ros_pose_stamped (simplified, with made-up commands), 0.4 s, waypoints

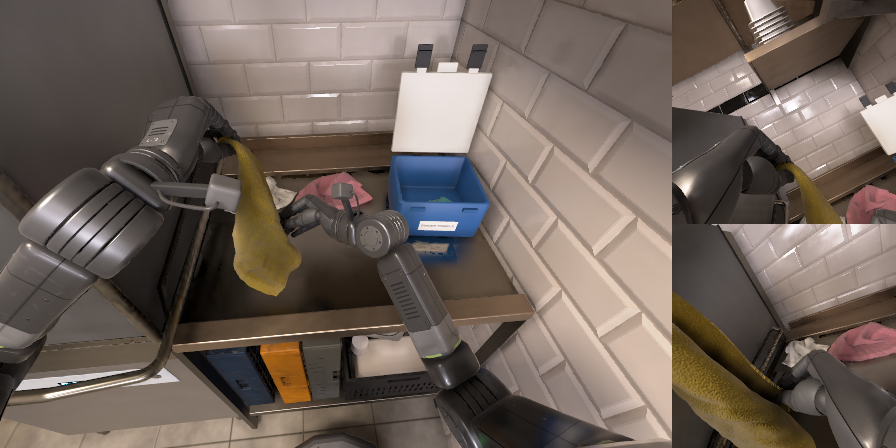R 494 68 1047, -1 91 -42, 100 1 0, 0, tips 15 44 125, 23 53 127, 8 54 128, -12 47 121, -27 49 110. L 468 111 1251, 71 -25 -66, -68 -1 -73, 0, tips 15 -41 125, 22 -52 126, 3 -50 126, -12 -47 122, -28 -49 109. Base. Head -6 46. Camera 72 -7 1476, 69 -7 -72, -10 -100 0
right_pose: {position: {x: 0.4943, y: 0.0676, z: 1.0469}, orientation: {x: -0.595, y: -0.598, z: -0.378, w: 0.382}}
right_gripper: {position: 0.0000}
right_thumb: {thumb_x: 0.0152, thumb_y: 0.0439, thumb_z: 0.1253}
right_index: {index_x: 0.0233, index_y: 0.0533, index_z: 0.1266}
right_middle: {middle_x: 0.0080, middle_y: 0.0536, middle_z: 0.1276}
right_ring: {ring_x: -0.0125, ring_y: 0.0471, ring_z: 0.1214}
right_little: {little_x: -0.0274, little_y: 0.0494, little_z: 0.1096}
left_pose: {position: {x: 0.4677, y: 0.1112, z: 1.2514}, orientation: {x: -0.610, y: 0.676, z: -0.362, w: 0.200}}
left_gripper: {position: 0.0000}
left_thumb: {thumb_x: 0.0147, thumb_y: -0.0409, thumb_z: 0.1253}
left_index: {index_x: 0.0221, index_y: -0.0522, index_z: 0.1263}
left_middle: {middle_x: 0.0032, middle_y: -0.0502, middle_z: 0.1257}
left_ring: {ring_x: -0.0124, ring_y: -0.0469, ring_z: 0.1220}
left_little: {little_x: -0.0280, little_y: -0.0487, little_z: 0.1092}
base: {forward: 0.0000, left: 0.0000, turn_left: 0.000}
head: {pan: -0.098, tilt: 0.798}

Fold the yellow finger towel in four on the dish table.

right_pose: {position: {x: 0.4956, y: 0.0542, z: 1.0520}, orientation: {x: -0.608, y: -0.606, z: -0.374, w: 0.352}}
right_thumb: {thumb_x: 0.0204, thumb_y: 0.0845, thumb_z: 0.1035}
right_index: {index_x: 0.0189, index_y: 0.0298, index_z: 0.1154}
right_middle: {middle_x: 0.0047, middle_y: 0.0385, middle_z: 0.1190}
right_little: {little_x: -0.0275, little_y: 0.0498, little_z: 0.1096}
left_pose: {position: {x: 0.4697, y: 0.1114, z: 1.2470}, orientation: {x: -0.613, y: 0.678, z: -0.356, w: 0.194}}
left_thumb: {thumb_x: 0.0195, thumb_y: -0.0806, thumb_z: 0.1040}
left_index: {index_x: 0.0182, index_y: -0.0278, index_z: 0.1146}
left_middle: {middle_x: 0.0048, middle_y: -0.0395, middle_z: 0.1201}
left_ring: {ring_x: -0.0124, ring_y: -0.0475, ring_z: 0.1219}
left_little: {little_x: -0.0279, little_y: -0.0486, little_z: 0.1092}
head: {pan: -0.097, tilt: 0.799}
